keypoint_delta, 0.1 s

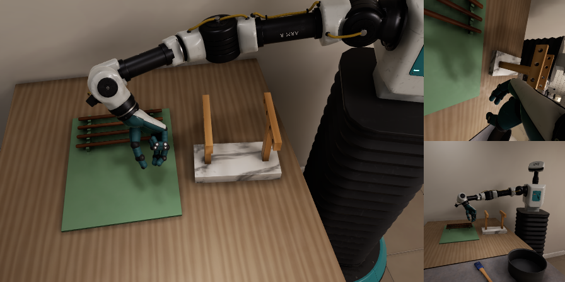R -150 761 561, 11 70 -71, 70 45 55, 24, tips 15 28 124, 24 66 125, 6 67 125, -10 40 66, -21 39 59. Base. Camera 924, 0 77 64, 100 -1 0

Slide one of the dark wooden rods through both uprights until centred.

R493506516505533528494534551t500500500i500500501m500500500r500500500l500500500 B500500500
